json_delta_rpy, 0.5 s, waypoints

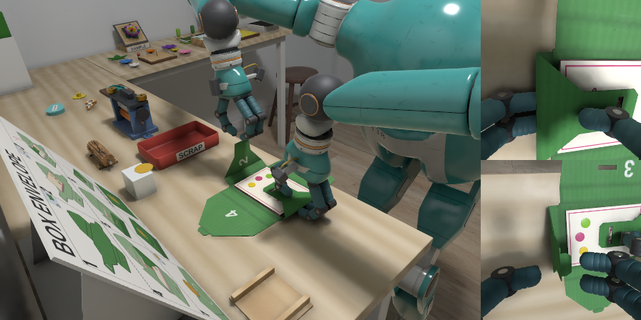R 446 -183 91, 2 20 -98, 1 98 20, 33, tips 0 -26 129, 12 24 131, -12 24 131. L 450 -23 4, 1 -20 -98, 0 -98 20, 31, tips 0 24 126, 12 -25 130, -12 -24 130. Base. Camera 844 329 436, -52 -68 -53, -77 64 -7

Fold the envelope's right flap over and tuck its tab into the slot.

{"right": {"position": {"x": 6.3, "y": -46.9, "z": -10.8}, "rotation": {"roll": 8.0, "pitch": 0.3, "yaw": 0.0}, "grip": 0.27, "thumb": {"thumb_x": 0.0, "thumb_y": 0.6, "thumb_z": -0.2}, "index": {"index_x": 0.0, "index_y": 0.1, "index_z": -0.1}, "middle": {"middle_x": 0.0, "middle_y": -0.2, "middle_z": -0.1}}, "left": {"position": {"x": -0.9, "y": 0.5, "z": -5.7}, "rotation": {"roll": 0.4, "pitch": 0.2, "yaw": 0.0}, "grip": 0.22, "thumb": {"thumb_x": 0.0, "thumb_y": -0.5, "thumb_z": 2.3}, "index": {"index_x": 0.0, "index_y": 3.8, "index_z": -0.9}, "middle": {"middle_x": 0.0, "middle_y": 2.4, "middle_z": -1.0}}, "base": {"forward": -0.2, "left": 0.2, "turn_left": 0.0}}
